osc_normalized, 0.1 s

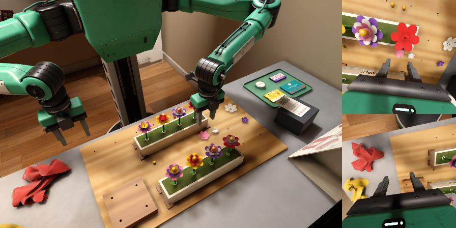R 478 -324 204, -1 0 -100, 0 100 0, 60. L 555 108 115, -1 0 -100, 1 100 0, 48. Base. Camera 1005 -261 709, -64 32 -70, 49 87 -5

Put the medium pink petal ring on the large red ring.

[0.000, 0.000, 0.000, 0.000, 0.000, 0.000, -0.11, -0.002, 0.003, -0.085, 0.000, 0.000, 0.000, 0.13, 0.000, 0.000, 0.000]
